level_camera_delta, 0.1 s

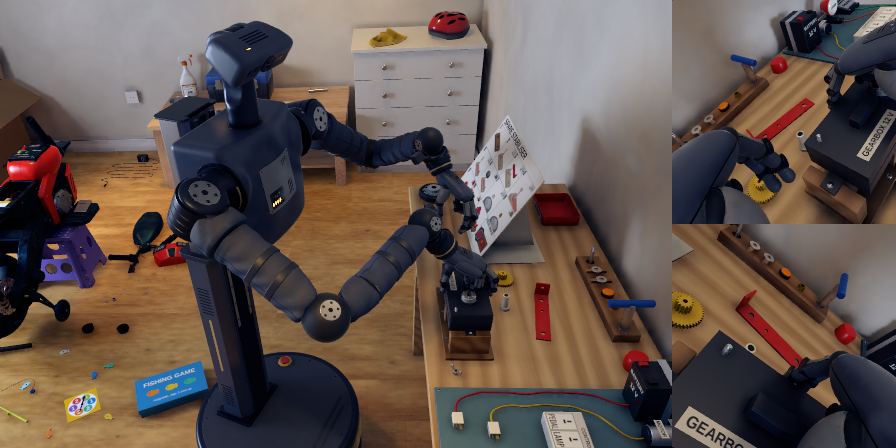R 259 881 1009, 0 100 0, 100 0 -6, 93, tips 15 -6 124, 24 102 125, 6 101 125, -10 40 66, -21 39 59. L 251 817 1187, -16 96 -24, -84 0 55, 46, tips 15 -16 125, 24 -77 126, 6 -77 125, -10 -40 66, -22 -39 60. Base. Camera 990, -3 56 83, 100 6 0

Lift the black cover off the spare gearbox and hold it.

R500500500500500500483t501530501i499486503m500487501r500500498l500500498 L500500500500500500501t500501499i500499500m500500499r500500500l500500500 B500500500
